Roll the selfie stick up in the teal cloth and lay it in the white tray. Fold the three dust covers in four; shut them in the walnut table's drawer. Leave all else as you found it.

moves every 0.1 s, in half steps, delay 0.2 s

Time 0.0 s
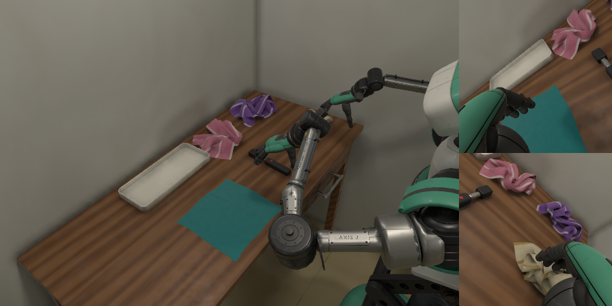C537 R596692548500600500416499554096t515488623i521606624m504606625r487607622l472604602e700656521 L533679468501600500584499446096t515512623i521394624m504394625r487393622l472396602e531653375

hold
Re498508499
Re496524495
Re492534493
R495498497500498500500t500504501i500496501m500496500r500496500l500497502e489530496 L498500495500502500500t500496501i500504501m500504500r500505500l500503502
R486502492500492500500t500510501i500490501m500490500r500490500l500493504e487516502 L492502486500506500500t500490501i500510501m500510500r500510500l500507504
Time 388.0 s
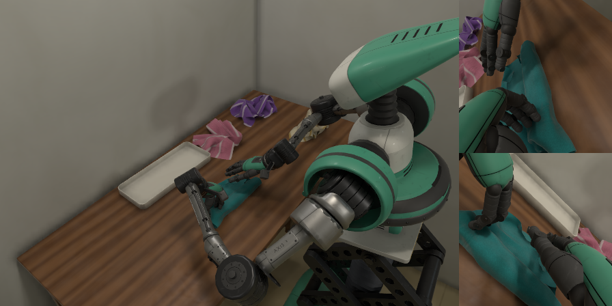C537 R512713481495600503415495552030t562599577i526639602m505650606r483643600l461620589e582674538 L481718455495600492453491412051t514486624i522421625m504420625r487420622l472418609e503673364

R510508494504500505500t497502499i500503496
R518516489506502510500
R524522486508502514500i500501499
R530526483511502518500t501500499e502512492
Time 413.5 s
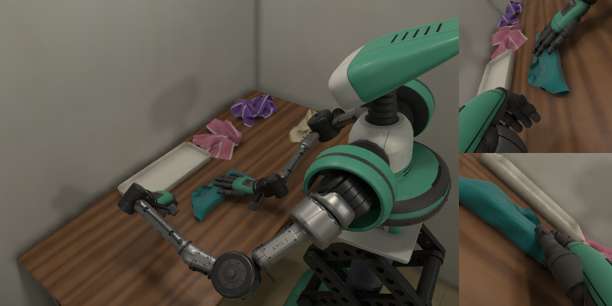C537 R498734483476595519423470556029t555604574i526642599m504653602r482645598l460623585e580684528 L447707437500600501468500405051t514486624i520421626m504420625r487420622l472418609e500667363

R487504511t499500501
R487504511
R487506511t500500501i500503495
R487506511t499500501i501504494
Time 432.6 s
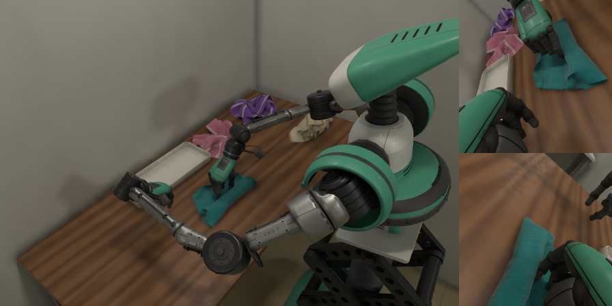C537 R489722481500600500434500425023t515521624i515573625m506544574r490540566l479539560e578668538 L443709448500600500458500409024t515480624i515427626m506456574r490460566l478461559e495668379

R514500492
R510498494
R507498495
hold
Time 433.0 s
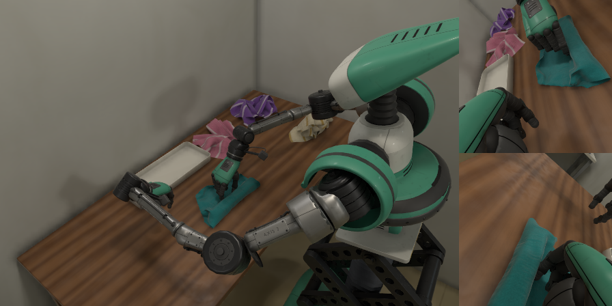C537 R492722479500600500434500425023t515521624i515574625m506544574r490540566l479539560e579669540 L443709449500600500458500409024t515480624i515427626m506456574r490460566l478461559e495668379

hold
hold
R499494502 L505500507500502500500
R496488503 L511500513500504500500
R493484505 L518500521500506500500
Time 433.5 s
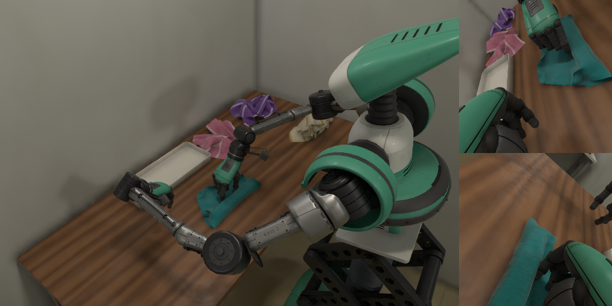C537 R493722479500600500434500425023t515521624i515574625m506544574r490540566l479539560e580669540 L443709449500600500458500409024t515480624i515427626m506456574r490460566l478461559e495668379

R493482508 L521500528500508500500
R495480513500502500500 L524500532500508500500
R498482520 L525500533502508501500
R502488524500504500500 L525502533502508501500
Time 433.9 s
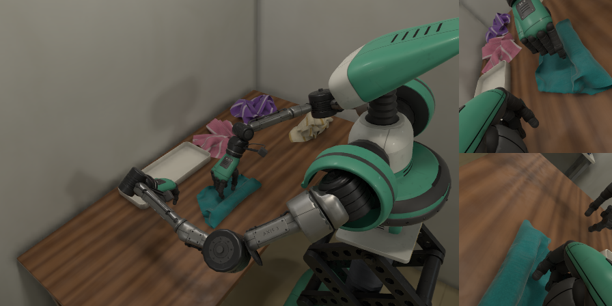C537 R491718481500600500434500425023t515521624i515574625m506544574r490540566l479539560e579668540 L447710454500600500453500412024t515480624i515427626m506456574r490460566l478461559e495669381

R505492528500506500500 L525502533500508500500
R507494529500506500500 L525500533500508500500
R510498531500506500500 L525502533500508500500
R510498531500508500500 L525502533500508500500
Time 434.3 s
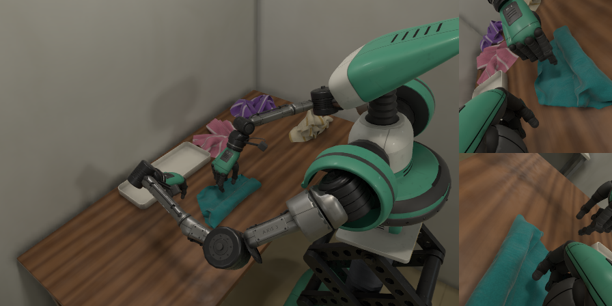C537 R492716486500600500431500427023t515521624i515574625m506544574r490540566l479539560e581667542 L452710461500600501448500415024t515480624i515427626m506456574r490460566l478461559e495671384

R509498533500508500500 L525502533500506500500
R510496531500506500500 L525504533500506500500
R509496533500506500500 L525508530
R509498533500506500500 L524510532
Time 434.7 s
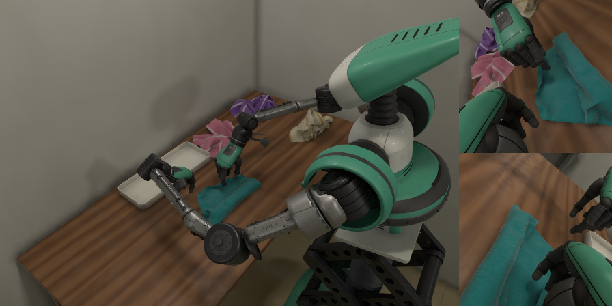C537 R494716493500600500428500431023t515521624i515574625m506544574r490540566l479539560e586666545 L458711468500600501443500418024t515480624i515427626m506456574r490460566l478461559e495672388

R510498531501506498500 L524512532
R511498529501506498500e517490514 L524512532
R508498527500506500500 L523512529
R506498522 L520510525e500502509
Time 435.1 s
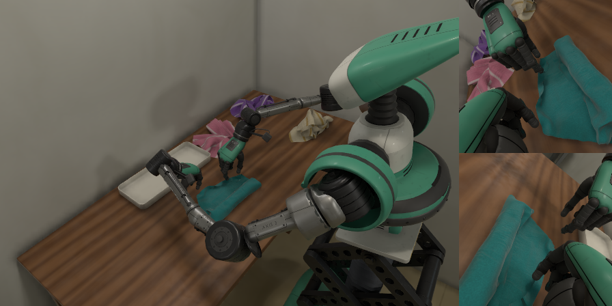C537 R496715500500600500424500434023t515521624i515574625m506544574r490540566l479539560e590666548 L463713475500600501442500418024t515480624i515427626m506456574r490460566l478461559e496674392

R505498516500504500500 L516506520
R504498509 L509504512
R503498504 L506504506
hold
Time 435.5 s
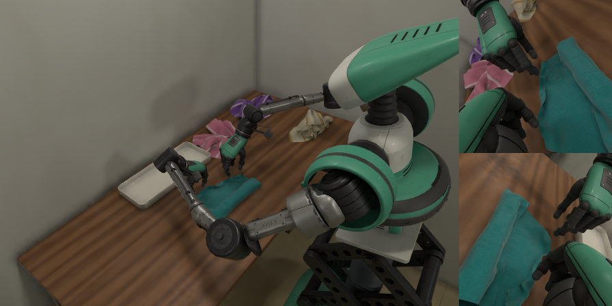C537 R497715505500600500422500437023t515521624i515574625m506544574r490540566l479539560e593664550 L467715480500600501442500418024t515480624i515427626m506456574r490460566l478461559e496675394

R500500500
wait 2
R499502497499504502500 L502500501
R496506495499508502500 L504504505
R495510493499510502500 L505508507503500499500
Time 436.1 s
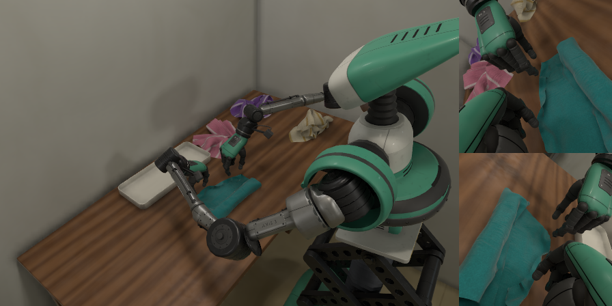C537 R497715505500600500422500437023t515521624i515574625m506544574r490540566l479539560e593664550 L467716480500600501442500418024t515480624i515427626m506456574r490460566l478461559e497675394

R494512490498512503500 L506512510504500497500
R494516490498514503500 L506514510
R495518493499512502500 L507516508501500498500
R497518494499508502500 L504518505503500499500
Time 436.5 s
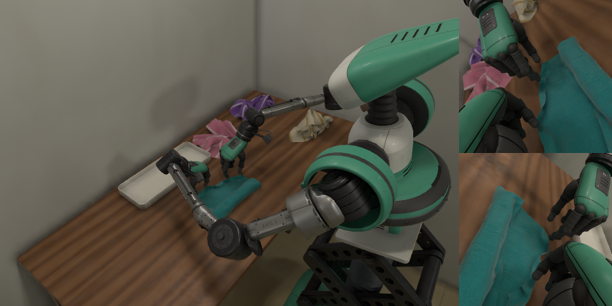C537 R496717503498600499417498444023t515521624i515574625m506544574r490540566l479539560e593666550 L468718482501600502442502418024t515480624i515427626m506456574r490460566l478461559e497676395

R499520497 L501518503
R500518500 L500514500
R500512500 L500510500
R500508500 L500506500
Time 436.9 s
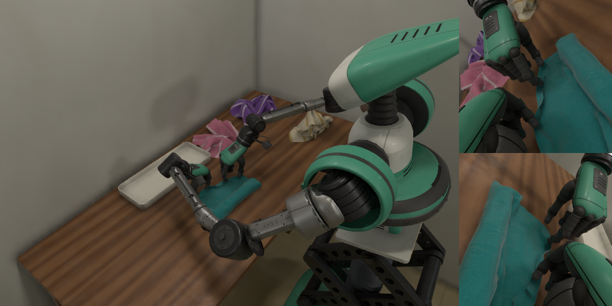C537 R495722502497600498414497448023t515521624i515574625m506544574r490540566l479539560e594668549 L469722483501600504442504418024t515480624i515427626m506456574r490460566l478461559e498678396

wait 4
L500500500
hold
L502500501
L503502502
L503506504
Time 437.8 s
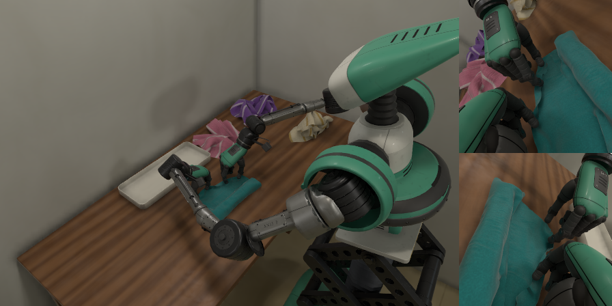C537 R495723502497600498414497448023t515521624i515574625m506544574r490540566l479539560e594669549 L469723483501600504442504418024t515480624i515427626m506456574r490460566l478461559e498678396

L504508505
L504510505
L503508504
hold
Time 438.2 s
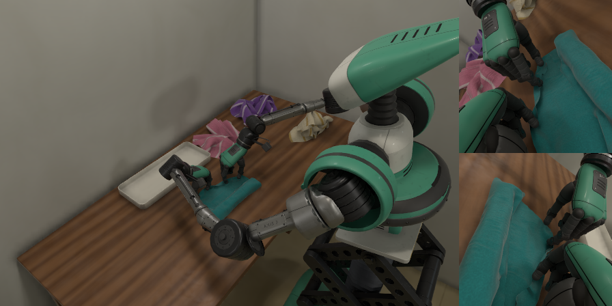C537 R495723502497600498414497448023t515521624i515574625m506544574r490540566l479539560e594669549 L470724484501600504442504418024t515480624i515427626m506456574r490460566l478461559e499679396

L500504500
hold
L501506498
Lt500499501
hold
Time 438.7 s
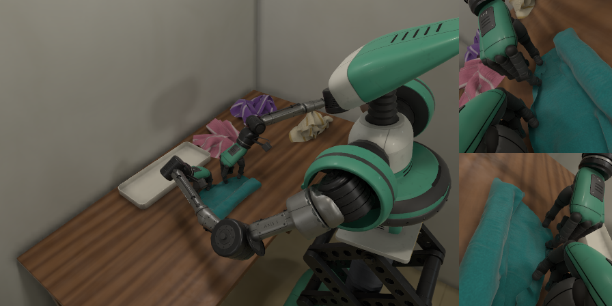C537 R495723502497600498414497448023t515521624i515574625m506544574r490540566l479539560e594669549 L470725485501600504442504418024t515480624i515427626m506456574r490460566l478461559e499679397

Lt500499501
hold
L500506500
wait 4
Lt499499499
Lt500493500i500506500
Lt500494500
L502504501i500506500
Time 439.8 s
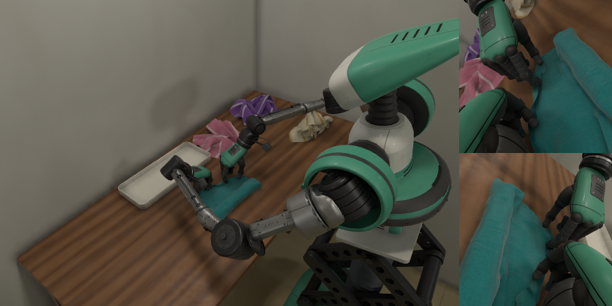C537 R495723502497600498414497448023t515521624i515574625m506544574r490540566l479539560e594669549 L470725485501600503442503418023t515480625i515427626m506456574r490460566l478461559e499679397

L503504504t500494500i500506500
L503504504t500494500i500506500
L503504502t500494500i500506500
L503504502t500494500i501506500
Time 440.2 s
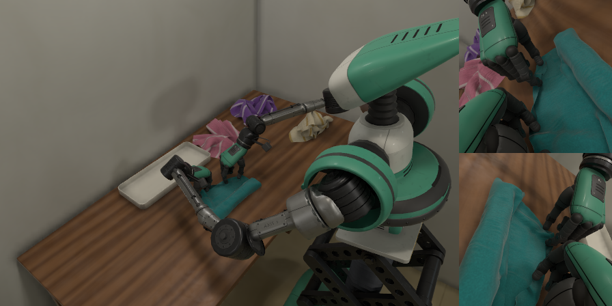C537 R495723502497600498414497448023t515521624i515574625m506544574r490540566l479539560e594669549 L470725485501600503442503418012t515473625i515436626m506456574r490460566l478461559e499679397

Lt500494500i501506500
L502504501t500494500i501507500
L503504504t500493500i500507500
Lt501493499i501507499
